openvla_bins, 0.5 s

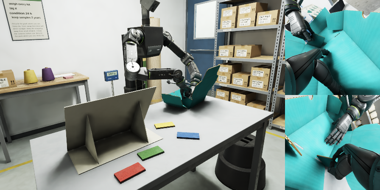R 298 34 1269, 5 100 -4, 79 -1 62, 0, tips 15 35 89, 16 47 89, 5 37 53, -9 35 47, -18 35 43. L 375 48 1422, 5 96 27, 50 -26 83, 81, tips 13 26 95, 20 -109 93, 7 -113 99, -13 -111 92, -33 -104 71. Base. Camera 1281, -5 -96 -29

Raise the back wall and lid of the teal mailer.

121 134 136 125 129 123 0 128 129 127 128 129 129 128 128 128 128 129 128 128 128 128 128 128 128 128 128 128 255 128 128 128 128 128 128 128 128 128 128 128 128 128 128 128 128 128 128
